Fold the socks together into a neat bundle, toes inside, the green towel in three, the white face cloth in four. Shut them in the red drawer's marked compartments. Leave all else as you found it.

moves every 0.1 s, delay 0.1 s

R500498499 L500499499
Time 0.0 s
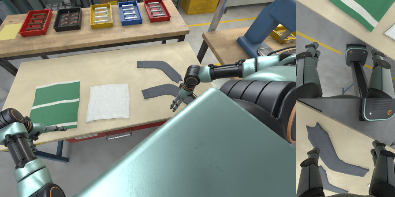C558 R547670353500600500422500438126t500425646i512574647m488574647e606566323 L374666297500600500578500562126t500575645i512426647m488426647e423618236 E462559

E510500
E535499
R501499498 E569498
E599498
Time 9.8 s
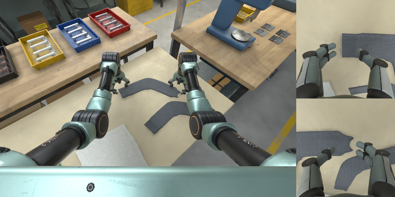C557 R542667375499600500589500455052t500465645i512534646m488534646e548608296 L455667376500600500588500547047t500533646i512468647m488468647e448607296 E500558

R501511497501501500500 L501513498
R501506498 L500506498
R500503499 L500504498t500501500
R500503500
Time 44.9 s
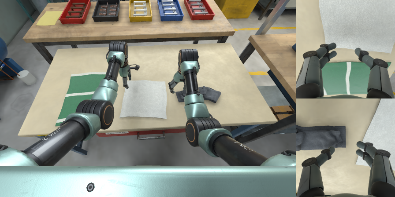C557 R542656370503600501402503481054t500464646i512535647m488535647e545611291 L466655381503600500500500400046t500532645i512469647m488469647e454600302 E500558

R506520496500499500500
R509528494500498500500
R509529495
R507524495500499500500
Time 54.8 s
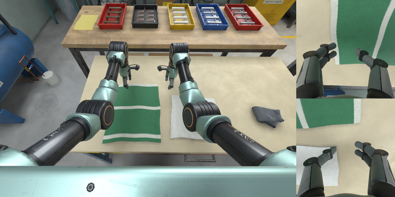C557 R529656380495600501500499600046t500468646i512531647m488531647e542601300 L466655381504600500500500400046t500532645i512469647m488469647e455600301 E500558

B516535505
B512525504
B507514503
hold
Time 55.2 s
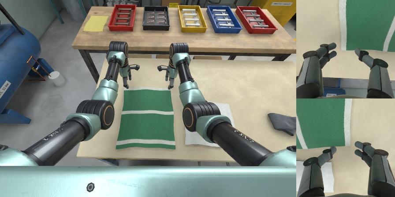C557 R529656380496600501500499600046t500468646i512531647m488531647e543601300 L467655381504600500500500400046t500532645i512469647m488469647e455600301 E500558

hold
hold
hold
hold
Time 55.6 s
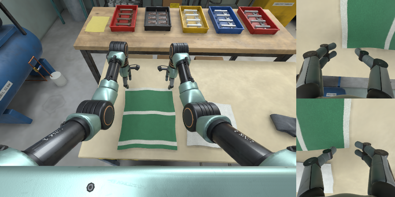C557 R529656380495600501500499600046t500468646i512531647m488531647e541602301 L466655381503600500500500400046t500532645i512469647m488469647e454600302 E500558

hold
hold
hold
hold
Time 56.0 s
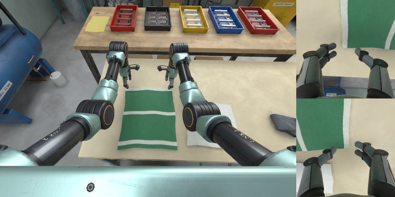C557 R529656380495600501500499600046t500468646i512531647m488531647e542601300 L466655381503600500500500400046t500532645i512469647m488469647e454600301 E500558

hold
hold
R500507499 L500508499
R501518499500501499500 L500519499500501500500
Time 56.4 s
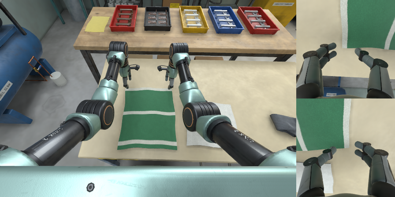C557 R529656381495600501500499600046t500468646i512531647m488531647e541601301 L466655381503600500500500400046t500532645i512469647m488469647e454600302 E500558

R502527499 L499529499
R501529500500502499500 L499531499501502501500
R501525499500502499500 L500527499
R501517499 L501519499
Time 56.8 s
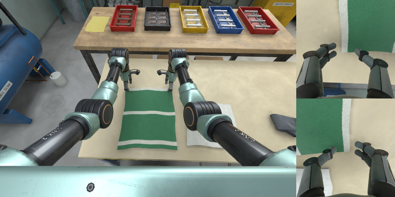C557 R529666381496600500501500600046t500468646i512531647m488531647e542601302 L466666381503600500499500400046t500532645i512469647m488469647e453599302 E500558

R501510499 L500511499
R500505499 L500506498500501500500
R500503498500500499500 L500503498
R500504498 L500504498
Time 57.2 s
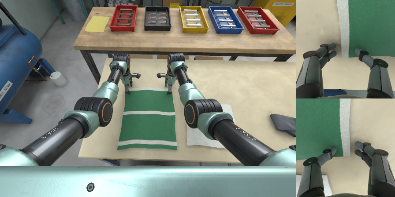C557 R529671381497600500502500600046t500468645i512531647m488531647e543599303 L466672381502600500498500400046t500532645i512469647m488469647e453598304 E500558

R500503499500500500500
Rt500501500i500498500m500498500 Lt500499501i500502500m500502500
R500503498t500503500i500497500m500497500 L499503498t500497500i500504499m500503499
R500503496t500500501i500499500m500499500 L499503496t500489498i500509498m500509498
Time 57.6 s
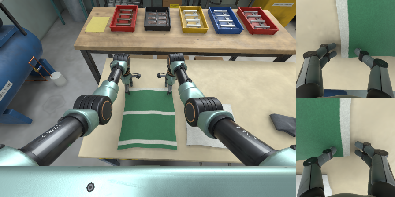C557 R529672382497600500502500600046t500468645i512530647m488531647e543598304 L466672382502600500497500400045t500532645i512469647m488469647e453597305 E500558

R500503495t500504500i500496500m500495500 L499503495t500481495i500515496m500515496
R500503495t500504500i500495500m500495500 L500503495t500497501i500503501m500503501
R500503494t500504500i500495500m500495500 L500502495t500503502i500499501m500498501
R500503494t500504501i500495500m500495500 L500502495t500493499i500506499m500506499
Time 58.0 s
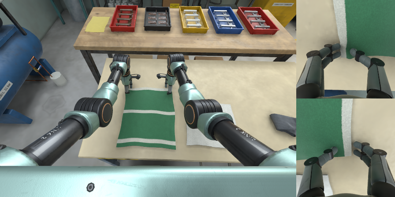C557 R529672381497600500503500600038t500472645i512526647m488526647e543600303 L466672381502600499497500400022t500519643i512480645m488480645e453599303 E500558

R500503494t500503501i500495500m500495500 L500503494t500482493i500517494m500517494
R500503494t500505501i500495500m500495500 L500503494t500476489i500521492m500522492
R500503494i500495500m500495500 L500502495t500481491i500517494m500518494
R500503494t500504501i500495500m500495500 L500500495t500486494i500514496m500513496
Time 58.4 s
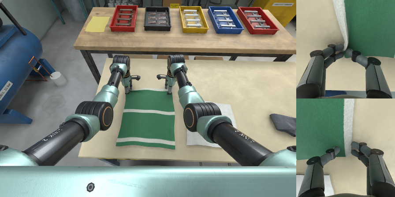C557 R529672379497600500503500600026t500477645i512521647m488521647e542602301 L466673379502600500497500400001t500507639i512489642m488490642e453601301 E500558

R500503493t500504500i500495500m500495500 L500501494t500485493i500514495
R500503493t500504501i500495500m500495500 L500502493i500515495m500514495
R500503493t500504501i500495500m500495500 L500503493t500484492i500516494m500515494
R500503493t500503501i500495500m500495500 L500504492t500483491i500516493
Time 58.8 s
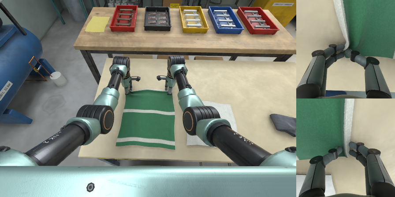C557 R529672377497600500503500600014t500484645i512515647m488515647e542604298 L466673377502600500497500400000t500507640i512490644m488490643e454603299 E500558

R500503494t500504501i500495500m500495500 Li500516493m500516494
Rt500503501i500495500m500495500 L499504495
Rt500503501i500494500m500494500 Lm500516493
R500504498t500499500i500494499m500493499 Lt500482491m500516493
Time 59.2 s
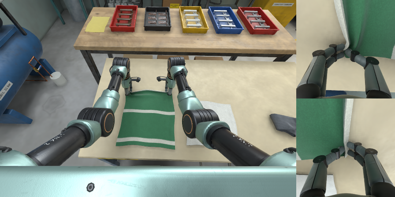C557 R529672376497600500502500600004t500489645i512510647m488511647e541606297 L466673376502600501497501400000t500507641i512490644m488491644e454605298 E500558

Ri500493499m500492499 Lt500482490i500517492
Ri500492499m500491499 Lm500517493
R500503497m500492499 L499504497t500482490
Rt500508497i500492496m500491496
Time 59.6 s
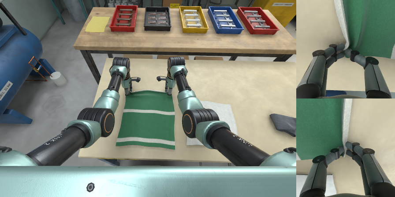C557 R529671376497600501502499600002t500487645i512506648m488506648e541606297 L466673376502600501497501400000t500507641i512490644m488491644e454605297 E500558

Rt500520491i500484491m500484491
Rt500529484i500477486m500477486
Rt500529483i500476486m500476485 L499504497i500518492m500517492
Rm500476486
hold
Lt500481490
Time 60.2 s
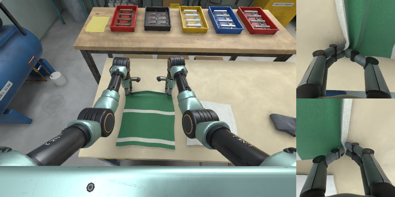C557 R529672376497600500503500600000t500489645i512505647m488505647e541606297 L466673376502600501497501400000t500507641i512491645m488491644e454605297 E500558

L499503497
R501495494499500502500 L498495492498500497500
R502485488498500506500 L498484487497500493500t500481489m500518492
R502476481499500509500 L497474481499499490500
R502470474502500511500 L498468475502499489500i500519491
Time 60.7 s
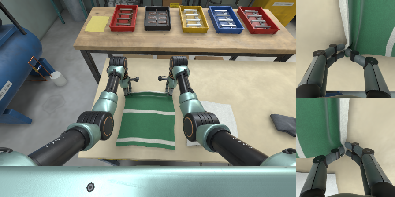C557 R529668372492600499503502600000t500489645i512505647m488505647e542608294 L466669372508600498497498400000t500507642i512490645m488490645e453607294 E500558

R502468468505500512500 L498468468505500488500
R502469465507500512500 L498469466507500488500t500480489
R501474462510501511500 L497475463509499488500
R501487458513501510500 L498487459513499490500m500519491
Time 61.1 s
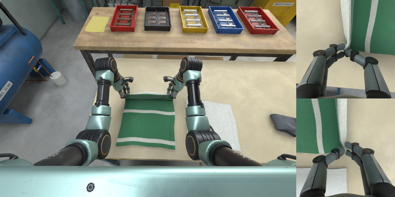C557 R530656361476597507503494600000t500489645i512505647m488505647e545618281 L466656361525597506498507400000t500507642i512491645m488490645e450617282 E500558

R501502455515502508500 L498502456515498492500t500480488
R501516457516502506500 L499516458516498494500i500520490
R501525459516502505500 L499525461516498495500
R501528463515502505500 L499527464515498495500
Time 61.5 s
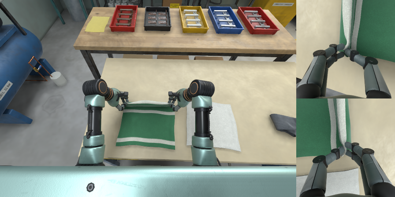C557 R530658344467590528507473596000t500489644i512505647m488505647e547627255 L465658345534590527503528404000t500506642i512490646m488490645e448627256 E500558

R501526468514502505500t500526485i500478487m500478487 L498525469513498496500t500482489i500518491m500518491
R501520476511501504500t500514493i500491494m500491494 L498519476510499497500t500493496i500508496m500508496
R501514482507500502500t500496499i500509498m500509498 L499513482507499497500t500509502i500494500m500494500
R500506490503500501500t500487501i500517499m500517499 L500506490504499498500t500517504i500487501m500487501
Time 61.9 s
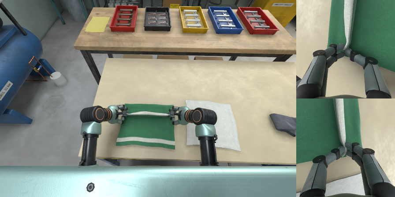C557 R530667333462581544512457590000t500490644i512506647m488507647e549627230 L465667334538582543507544410000t500507642i512489646m488490645e446628232 E500558

R500502494t500484502i500518500m500517500 L500502494t500519504i500487501m500486502
R499500495500500501500t500488502i500513501m500512501 L500500495t500512502m500490501
R500499494t500496501i500505501m500504501 L500499495t500504500i500497500m500496500
R500498494 L500499494
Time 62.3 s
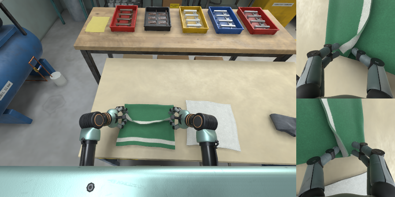C557 R530668330461580545512456589031t500475646i512524646m488523647e550626225 L465668331538581545508546411031t500525645i512477647m488477647e445627226 E500558

R500497491t500501500i500499500 L500497491
R499494484500500502500 L499493484500501499500
R499487480 L499486480499501498500
R500477483499499502500m500500499 L499477483
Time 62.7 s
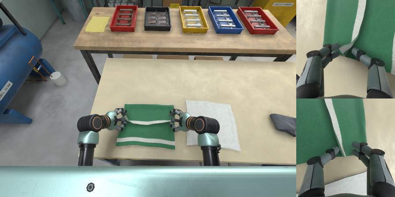C557 R530667325460580545513456589031t500476646i512523647m488523647e550625221 L465667327539581544507545411031t500524645i512477647m488477646e445626222 E500558

R500473496495498501500t500494500i500506500m500506499 L501473496496501500500t500507500i500493500m500493500
R500479517489498498500t500493500i500507500m500507500 L503480517489502502500
R499489534485498495500m500506500 L503489535484503503500
R499495542482497495500 L503495543482503504500
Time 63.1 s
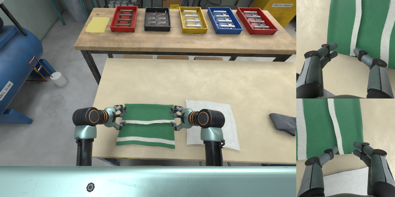C557 R530658328460584537510464593041t500470646i512528647m488528647e550627227 L465658329539585536506537407042t500530645i512472647m488471646e445627228 E500558

R499496542482497496500 L503496543481503504500
R500496537483497498500 L504496537482503502500
R500495531485497500500 L503495531485503501500
R500496523489498500500 L501496523489503500500
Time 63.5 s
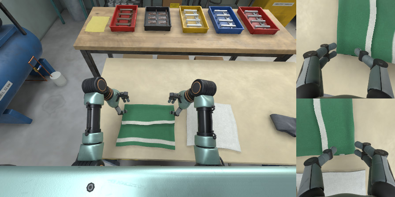C557 R529657342463592512505489599044t500469646i512530647m488530647e549627255 L466657343537592510500511401044t500531645i512470647m488470646e447627258 E500558

R500497515492499500500 L501497516493502499500
R500498507 L500498508496501500500
L500499501499500500500
hold
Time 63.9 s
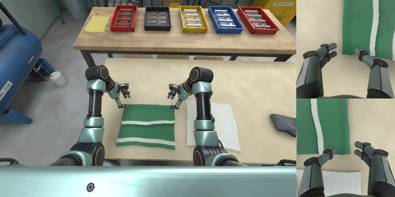C557 R529656348463593503503499600044t500469646i512530647m488530647e551624269 L467656349537593500498501400044t500531645i512470647m488470646e445623271 E500558

hold
L500499499
hold
R500500500 L500500500
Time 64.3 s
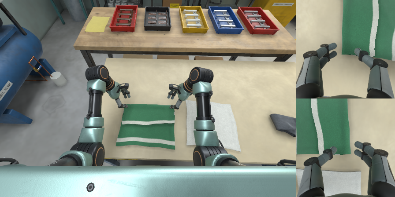C557 R529656348463593503504498600044t500469646i512530647m488530647e551624270 L467656350538593501498502400044t500531645i512470647m488470646e445623272 E500558

R500500500 L500500500
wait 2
R500500499 L500500499
R500509500500500499500 L500508499500501501500
R500520500500501496500 L500520499501501503500
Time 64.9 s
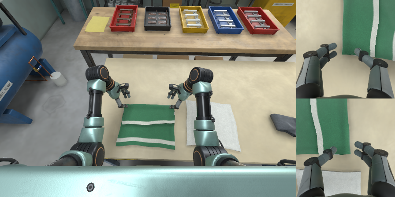C557 R529656348463593503504498600044t500469646i512530647m488530647e551624270 L467657350538593501498502400044t500531645i512470647m488470646e445623272 E500558

R500528501500502495500 L501528499501502504500
R501530501501503494500 L501530499501502504500
R501525501501502495500 L500525499501502504500
R500517500501501496500 L500518498501501503500
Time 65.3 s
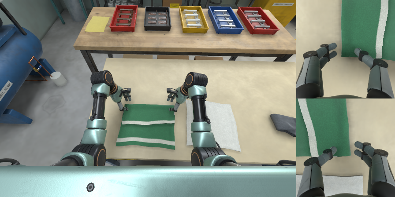C557 R530667349468595504506498600044t500469646i512530647m488530647e549624268 L467667350533594501495502400044t500531645i512470647m488470646e447623270 E500558

R500509500 L501511498
R500506499 L501506499
R500505500 Lt500501501
R500503500 L500504500m500501501
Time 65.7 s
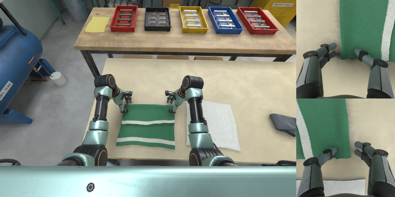C557 R530671350471596505506497600044t500469645i512530647m488530647e548624269 L467671351531595502494503400044t500530645i512470647m488469646e448623271 E500558

hold
Rt500502500i500498500m500497500 Lt500499501i500502500m500502501
R500503499501501499500t500505499i500496499m500496499 L500503497t500496500i500504500m500503500
R500502497t500501500i500498500m500498500 L500503495t500487497i500510498m500509498
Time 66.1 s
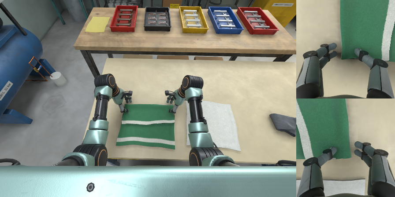C557 R530671350472596504506498600044t500469645i512530647m488529647e548624269 L467671351531595501494503400044t500531645i512470647m488470646e447623271 E500558

R500502496t500504501i500496500m500496500 L500503495t500479494i500516496m500516496
R500502496i500496501m500496501 L500503495t500474491i500520494m500521494
R500502495t500503501i500496500m500496500 L500501496t500477490i500520493m500520493
R500502495t500504500i500495500m500495500 L500501495t500484493i500516495m500516495
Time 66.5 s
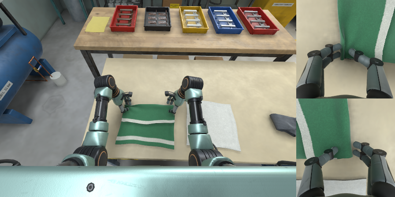C557 R530671349472596505507497600036t500473645i512526647m488525647e547624267 L467672349531595501494503400011t500512640i512485643m488483643e448624269 E500558

R500502495t500504501i500495500m500495500 L500501495t500488496i500513497m500513497
R500502495t500504501i500495500m500495500 L500502495
R500503495t500504501i500495500m500495500 L500502494t500486494i500515494m500514495
R500503495t500504500i500495500m500494500 L500503493t500485493i500516493m500516494
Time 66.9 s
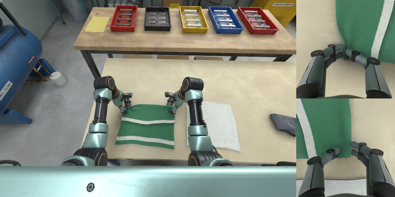C557 R530671347472596505507497600025t500478645i512520647m488520647e547625266 L467672348531595502494504400003t500508640i512488644m488488644e448624268 E500558

R500503495t500504500i500495500m500495500 L500504493t500483492i500518493
R500503495t500504501i500495500m500494500 L500503494t500483491i500518492m500517493
R500502494t500503501i500495500m500494500 L500504493i500519492m500518493
R500503493t500504501i500494500m500493500 L500504492t500483491
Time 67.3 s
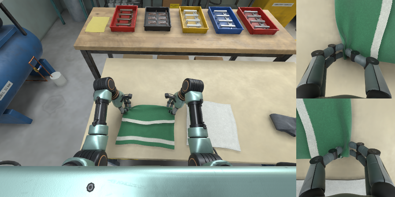C557 R530671346472596505507497600015t500484645i512515647m488515647e546625264 L467672346531595502494504400002t500507641i512488645m488488644e448625266 E500558

Rt500504500i500494500m500492499
Rt500505500i500494499m500491498 L500503494t500482490m500518492
R500503497t500505500i500494499m500491498 Li500520491
Rt500499500i500493499m500492499 L500504497
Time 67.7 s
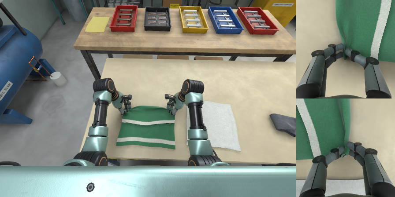C557 R529671345472596506507496600006t500488645i512510647m488511648e546626263 L467672345531595502494504400002t500507641i512488645m488488645e448625265 E500558

Rt500499500i500498499m500493499
Rt500506498i500494498m500494497 Lm500518492
Rt500518492i500487494m500487493 L499503497
Rt500528485i500479489m500479488
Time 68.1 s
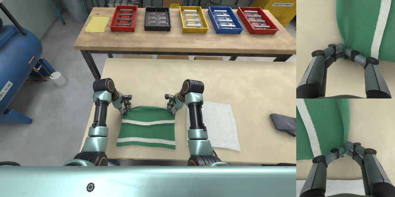C557 R529671345472596506507496600004t500487646i512509647m488508648e546626263 L467672345531595502494504400002t500507641i512488645m488488645e448625265 E500558

Rt500530483i500477488m500477487
Rt500528483
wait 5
R501491492499500503500 L499491491
R500479484500500506500 L498479483500500499500
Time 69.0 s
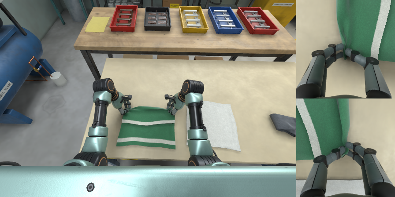C557 R529671344472596505507496600000t500490645i512508646m488507647e546626262 L467671344531595502494504400002t500507641i512488645m488488645e448625265 E500558

R499468475502500507500 L498469476503500498500m500518492
R498462468505500506500 L497465470506499497500
R498459463507501505500 L496463467507499497500
R498460460508501506500 L496464465508499497500t500481490i500520491
